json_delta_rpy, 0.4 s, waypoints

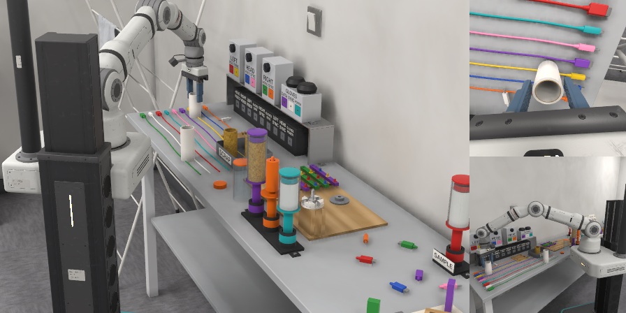R 767 -127 75, -1 0 -100, 71 71 0, 51. Base. Camera -1940 -694 919, 92 14 -36, 15 -99 0

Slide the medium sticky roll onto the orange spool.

{"arm": {"position": {"x": 0.4, "y": -0.3, "z": -1.7}, "rotation": {"roll": 0.1, "pitch": -0.5, "yaw": 0.0}, "grip": 0.41}, "base": {"forward": 0.1, "left": 0.0, "turn_left": 0.0}}
